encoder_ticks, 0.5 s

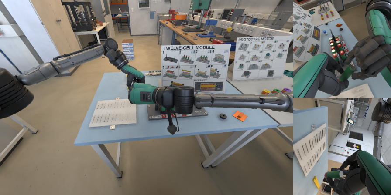R joints 99 40 -101 123 22 -27 2, 485 86 161, 84 27 -47, -27 96 7, 15, tips 15 26 124, 15 68 126, 6 44 74, -10 40 66, -22 39 60. L joints 94 38 -84 75 121 -79 -34, 517 98 136, -35 -1 -94, -25 97 8, 6, tips 16 -32 124, 15 -61 125, 7 -45 63, -10 -43 55, -22 -42 50. Torso joints 243. Base. Head 6 35. Camera 143 9 452, 74 8 -67, 10 -99 -1
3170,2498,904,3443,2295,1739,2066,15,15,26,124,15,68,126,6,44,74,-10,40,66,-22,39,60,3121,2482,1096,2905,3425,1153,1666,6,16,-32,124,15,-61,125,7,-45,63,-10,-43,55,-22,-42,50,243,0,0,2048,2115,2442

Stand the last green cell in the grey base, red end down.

3166,2497,904,3439,2292,1742,2065,8,15,31,124,15,62,126,6,44,75,-10,40,67,-21,39,60,3121,2482,1096,2905,3426,1152,1666,0,19,-58,113,21,-34,113,7,-45,64,-10,-44,55,-22,-42,50,243,0,0,2048,2115,2440
